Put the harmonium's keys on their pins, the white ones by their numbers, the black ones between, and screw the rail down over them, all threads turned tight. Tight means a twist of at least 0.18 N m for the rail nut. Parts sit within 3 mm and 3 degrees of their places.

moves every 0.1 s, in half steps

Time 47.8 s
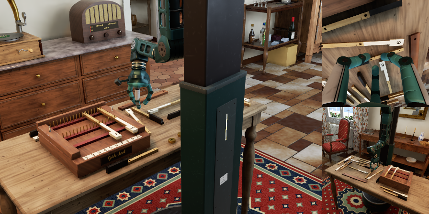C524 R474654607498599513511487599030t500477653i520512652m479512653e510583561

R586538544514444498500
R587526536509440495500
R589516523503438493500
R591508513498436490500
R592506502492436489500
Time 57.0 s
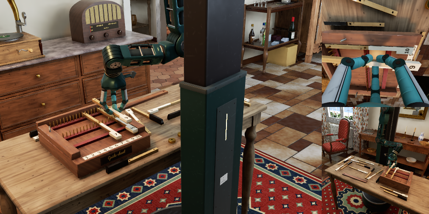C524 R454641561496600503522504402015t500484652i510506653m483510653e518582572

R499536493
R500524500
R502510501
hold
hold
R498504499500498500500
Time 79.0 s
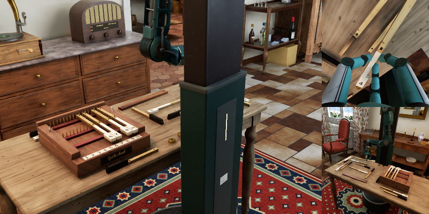C524 R535655603500600500580500440016t500482653i513508652m486508652e495582559

R421488531500446500500i500498499m501498499
R415488530499444502500i500499499m501498499
R414488527499444502500i500499499m501498499
R414488527498444504500t500504498i499498500m501498500
R412490526498446504500i499498500m501498500
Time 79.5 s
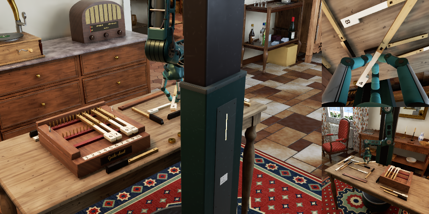C524 R511650612501600498600499491017t500482653i513508652m486508652e500582552

R409490523498446504500i499498500m501498499
R405490516497446505500i499499499m502498499
R403486508497448505500i499499499m501498499
R400486500498452504500i499499499m501498499
R395484487499456502500i499499500m501498500
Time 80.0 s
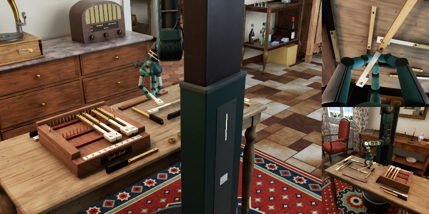C524 R488647615500600497594501534016t500482653i513508652m486508652e508583557

R391484474500460500500i499499500m501498500
R390482460502466501500i499499500m501498500
R393480446502472501500m502498499
R398480431502478501500m502498499
R401482419500484500500m502498499
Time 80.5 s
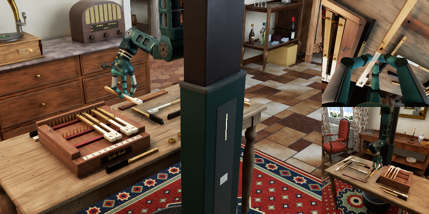C524 R460642603503600499580499560016t500482653i513508653m486508653e511583561

R410486405500488500500i499498499m501498499
R421488397501492503500i499498499m501498499
R432492387i499498499m501498499
R442496381500502504500i500499500m501498499
R453500377500504504500i500499500m501498499
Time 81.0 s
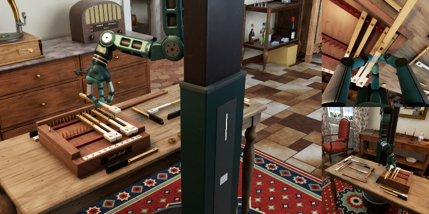C524 R440639576503600501576497565016t500482653i513508652m486508652e514583564

R461502374497506505500i500499499m501498499
R466504377495506506500i499498499m501498499
R471506386494504508500i499498499m501498499
R476512406494504508500i499498499m501498499
R485522430492504507500i499498500m501498500
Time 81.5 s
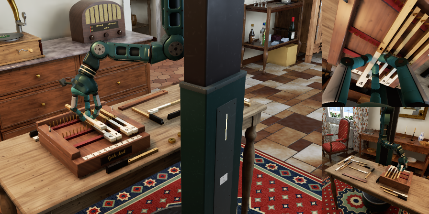C524 R431639546498600499578502563016t500482653i513508652m486508652e511583567

R491532463i499498500m501498500
R497536488i499499499m502498499
R498524499
hold
R499502502499500502500i499499500m501498499
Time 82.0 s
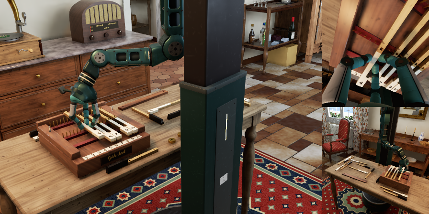C524 R430645541496600496578506562016t500482653i513508652m486508652e510583567

R500502500
hold
hold
R498504499501500498500
R496506498
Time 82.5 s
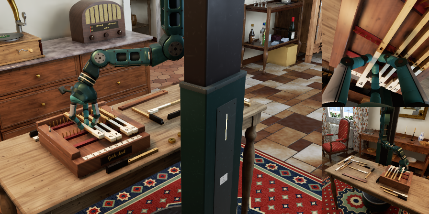C524 R430646540496600496578505562016t500482653i513508653m486508652e510583567

R496508498
R498508499
R500510500
R500510500
R500512500i499498499m501498499
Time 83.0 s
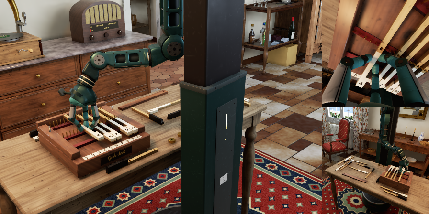C524 R429647540496600496578505562016t500482653i513508653m486508652e509583567

R500514500i499498499m501498499
R500516500i499498499m501498499
R500516500i500498499m501498499
Ri500498500m501498500
Ri500498500m501498500
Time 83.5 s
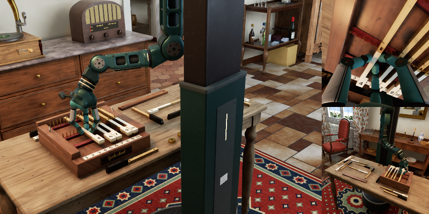C524 R429650540496600496578505562017t500482653i513508652m486508652e509583567

Ri499498500m501498500
Ri499498499m501498499
Rt500503499i499499499m501498499
Rt500501500i500499500m500499500
Rt500499500i501500500m499500500
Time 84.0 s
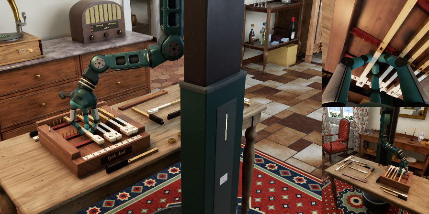C524 R429650540496600496578505562017t500482653i513508653m486508653e509583567

Rt500499500i502501500m499501500
Rt500498499i502501500m498501500
Rt500498499i503502500m497502500
Rt500495500i506503500m495503500
Rt500497500
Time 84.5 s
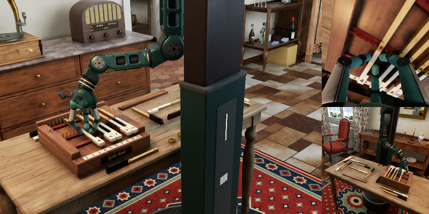C524 R429650540496600496578505562027t500477653i518510652m482511652e509583567

hold
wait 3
R500502500
R500500500
R500496500
R500490500
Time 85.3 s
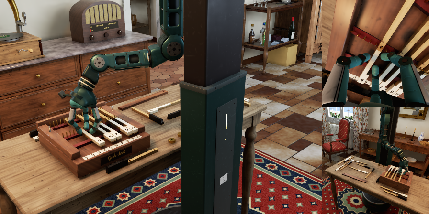C524 R429650540496600496578505562030t500477653i520512653m480512653e509583567

R501480503501500498500
R502464510
R506454525501500498500
R515462561503500495500
R523478595506500492500
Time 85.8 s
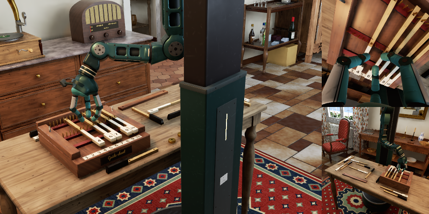C524 R431640547498600497578503562030t500477653i520512653m480512653e511583567

R529490614504502491500
R534496619502502492500
R539500621501502494500
R544504619501502494500
R551508616501506494500
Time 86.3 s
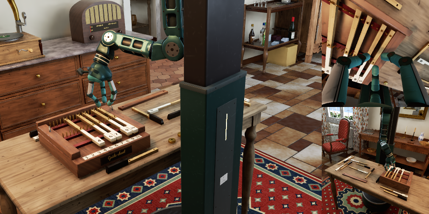C524 R443639580505600498580497560030t500477653i520512653m480512653e514583564

R557510612500508496500
R567514606499512497500
R574518600500514500500
R579524594503518504500
R583530589505520503500
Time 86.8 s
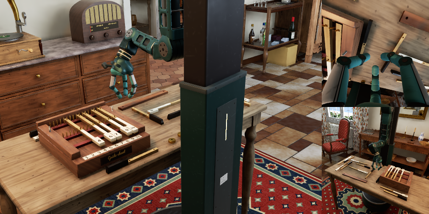C524 R462643606503600497587499549030t500477653i520512653m480512653e511583561

R586534584505522503500
R588536580505522503500
R589538578504522502500
R590540577503522499500
R586542575503522499500
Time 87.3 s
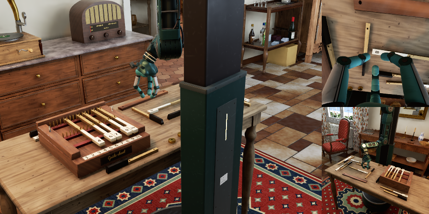C524 R483650624500600498594500533030t500477653i520512653m480512653e507583566

R580542568503520499500
R571538556503518499500
R558534546503514499500
R542528533501510498500
R528522525501508498500
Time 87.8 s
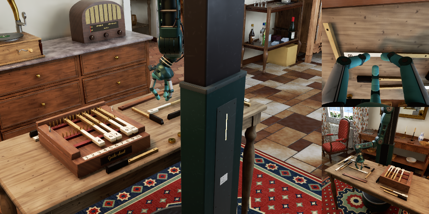C524 R501660638500600499598500518030t500477653i520512653m480512653e509582579

R516514512
hold
R500502500
hold
R500504500
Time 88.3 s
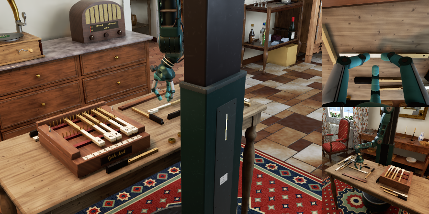C524 R502661639500600500599500517030t500477653i520512653m480512653e510582581

R499518502
R499532502
R499538502
R499534502
R500526500
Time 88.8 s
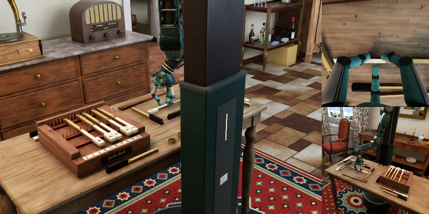C524 R502668640500600500599500517030t500477653i520512653m480512653e510581584

R500518500
R500512500
hold
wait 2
R500502500t500505500i495497500m505497500
hold
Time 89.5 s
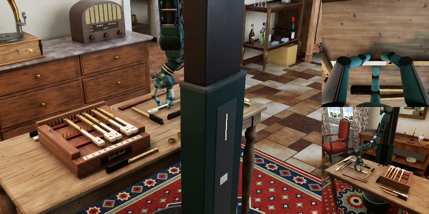C524 R502670640500600500599500517028t500478653i520511653m480511653e510581586

Rt500505500
Rt500505500i495497500m505497500
Rt500505500i495497500m501500500
Rt500506500i499500500
Rt500502499i497498498m504497498
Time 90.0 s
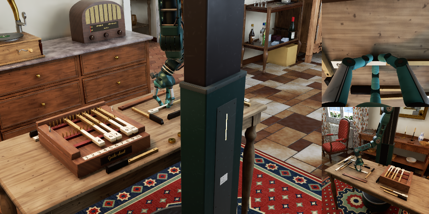C524 R502670640500600500599500517017t500485653i514508653m483510654e510581586

Ri498499498
R500500500t500499499
R499496502t500500499i499500499
R500486500
R500474500
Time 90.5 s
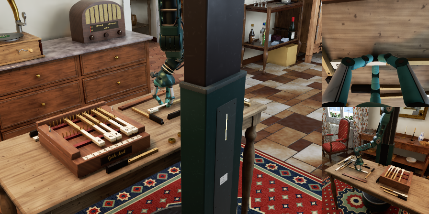C524 R502668640500600500599500517017t500485652i513508652m484509653e510581585

R500466500
R500462500
R500464500i498501500m505497498
R501470503
R500482500
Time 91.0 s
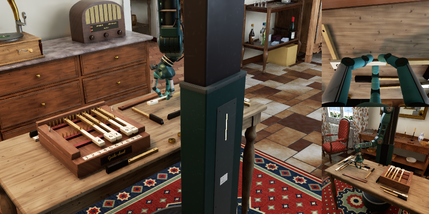C524 R502658640500600500599500517017t500485652i514508652m484509653e509582580

R500494500
hold
Ri498501500
Ri498501500
R494498495501496498500i498501499
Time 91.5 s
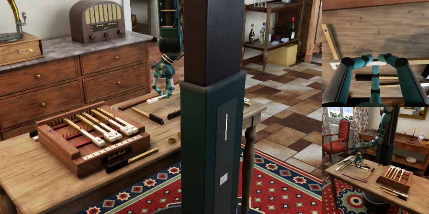C524 R502657640500600500599500517017t500485652i514508653m484509653e509582580

R482490482501488498500i498500499
R467482466500478500500i498501499
R456476454499470502500i498501500
R444472442500464500500i498501500
R437470432500460500500i498501500
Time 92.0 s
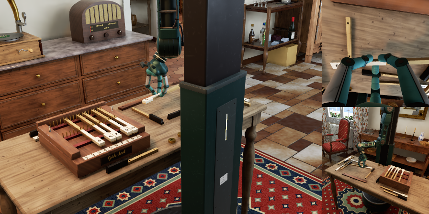C524 R493652630501600501593499538017t500485652i514508653m484509653e507583572

R433472428497456501500i498501499
R431474427497456501500i498501499
R429474426497456501500i498501499
R430476424497456501500i498501500
R433478423497456501500i498501500
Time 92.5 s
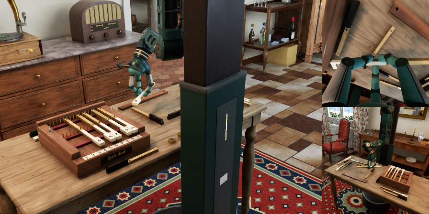C524 R474644611501600500570499571017t500485652i514508652m484509653e509583562

R434482421496456500500i498501500
R436484420496456500500i498501499
R440488418497454501500i498501499
R444492413499454502500i498501499
R451494408499456502500i498501500
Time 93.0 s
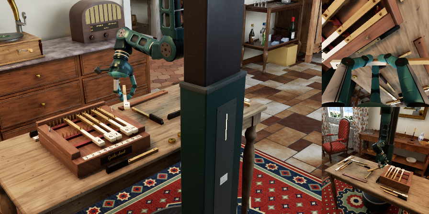C524 R458639589502600499536500593017t500485652i514508652m484509653e512583562

R458496404499456502500i498501500
R462498399499456502500i498501500
R466500399501458503500i498501499
R470504401502462501500i498501499
R475512414504466497500i498501499
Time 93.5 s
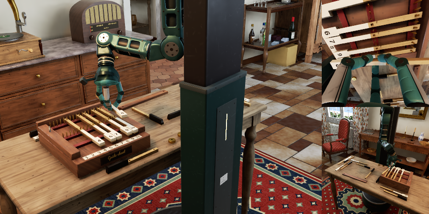C524 R448638564502600503498497600017t500485652i514508652m484509653e511583566

R481518433505472498500i498501500
R488528456504482497500i498501500
R494536479i498501500
R497530496i498501499
R499516502499500502500i498501499
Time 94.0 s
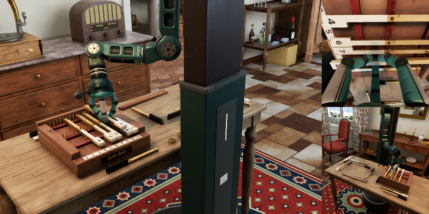C524 R446645554504600506484495598017t500485652i514508652m484509653e507583567

Ri498501499
Ri498501500
R500502500i498501500
Ri498501500
R500504500i498501499
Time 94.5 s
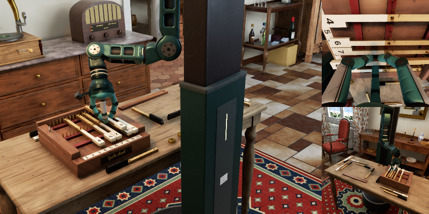C524 R446645554503600506483495598017t500485652i514508652m484509653e507583567

R501506498i498501499
R501508498i498501499
R500508500i498501500
R500510500i498501500
R500512500i498501500
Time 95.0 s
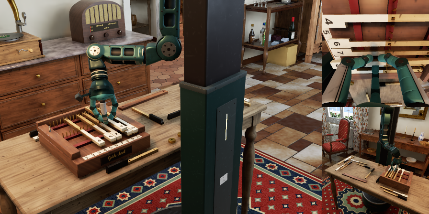C524 R446647554503600506484495598017t500485652i514508652m484509653e507583567

R500516500i498501499
R500514500i498501499
Ri498501499
R500504500i498501500
Ri498501500
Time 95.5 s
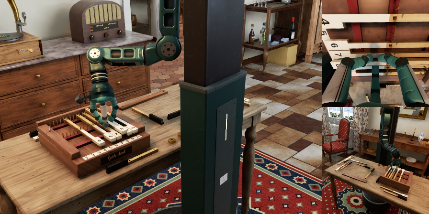C524 R446649554503600506484495598017t500485652i514508652m484509653e507583567

Ri498501500
Ri499500500m502499499
Rm501500500
Rt500499500i501501500m499500500
Rt500498500i502501500m499501500
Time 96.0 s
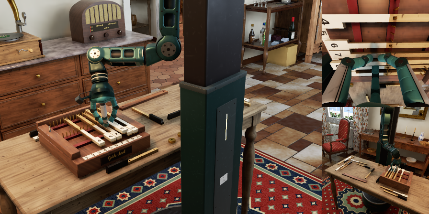C524 R446649554503600506483495598018t500484652i514508653m483510654e507583567

Rt500497500i503502499m498501499
Rt500496500m498501499
Rt500495500i505503500m497502499
hold
R500502500t500497501m499501500
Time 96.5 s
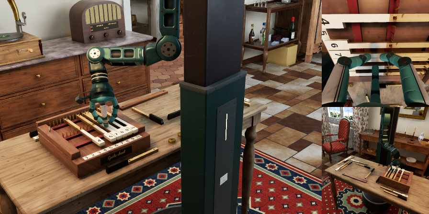C524 R446649554503600506483495598028t500478652i519511652m480512652e507583567

hold
Rt500499500
R500502500t500499500
R500500500
hold
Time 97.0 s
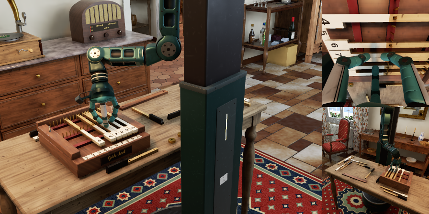C524 R446649554503600506483495598030t500477652i520512652m479512653e507583567

R500494500
R500484500
R503472508497504501500
R505462522496510500500
R512464548495520502500
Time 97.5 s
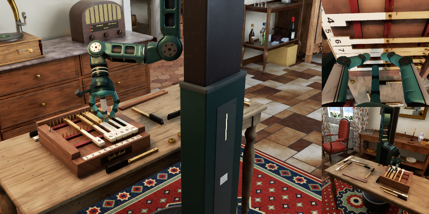C524 R446644555503600505485496599030t500477652i520512652m479512653e508583567

R520476578495534502500
R529490601496542500500
R534498610496544498500
R540508610499542497500
R546520611503540499500
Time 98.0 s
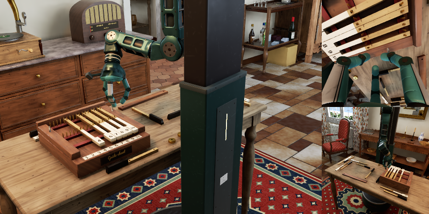C524 R454639580503600498522501598030t500477652i520512652m480512653e512583563

R558536606505532498500
R569552596507520499500
R581562586511508501500
R592564576515496501500
R600558564518484500500
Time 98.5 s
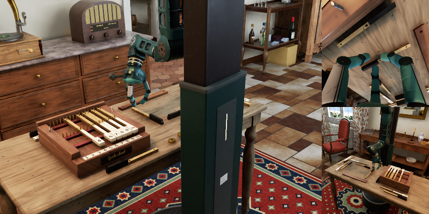C524 R474651604502600504537496593030t500477652i520512652m480512653e510583561

R604548555519472498500
R606536547520464496500
R607524541519458493500
R609514537512452493500
R610506535506450492500
